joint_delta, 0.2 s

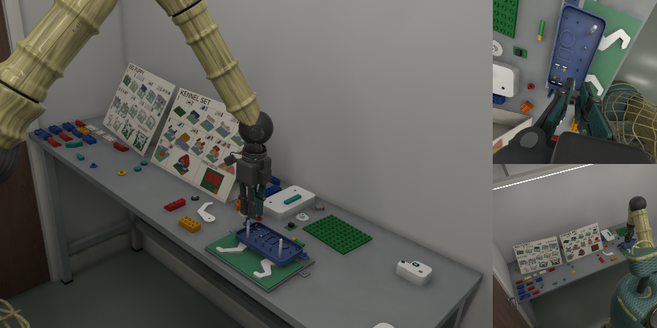R joints 142 16 -39 113 25 -31 46, 536 -614 126, -1 1 -100, -95 30 1, 14. Torso joints 632. Base. Camera -466 -1082 781, 81 40 -43, 45 -89 3

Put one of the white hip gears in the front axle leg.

R495504498496504503505494 B500500500
